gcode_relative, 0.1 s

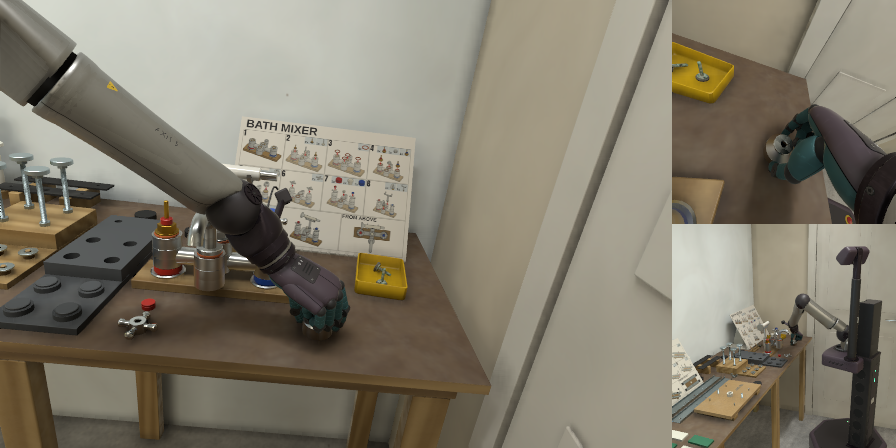R 568 -140 22, 26 -3 -96, 2 -100 4, 29, tips 15 15 124, 15 74 125, 7 43 74, -10 40 66, -21 39 59. Base. Camera 35 -284 407, 90 23 -36, 29 -95 12

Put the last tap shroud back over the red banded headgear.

G91 G1 X0.1 Y0.2 Z7.2 A0.0 B0.0 C0.0 S12.9
M100 (thumb) 0.2 1.1 0.6
M100 (index) 0.0 -1.1 -0.4
